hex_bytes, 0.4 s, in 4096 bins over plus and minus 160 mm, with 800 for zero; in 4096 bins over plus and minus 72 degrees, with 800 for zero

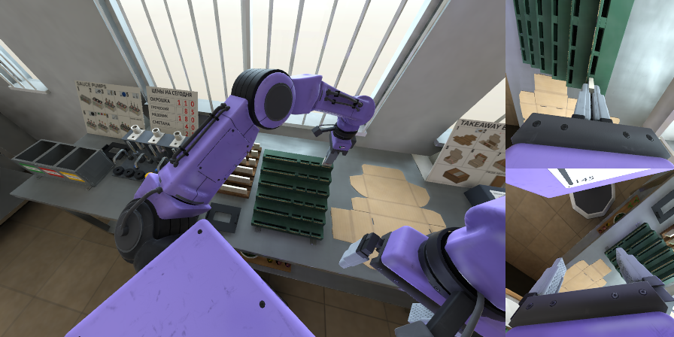R 197 314 24, 0 100 0, -73 0 68, 94. L 294 481 434, 0 100 0, 22 0 98, 7. Base. Head 43 51. Camera 695, 0 78 63, 100 0 0

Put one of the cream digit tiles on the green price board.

80080080080080080000080B7FE833800800800FFF800800800800800
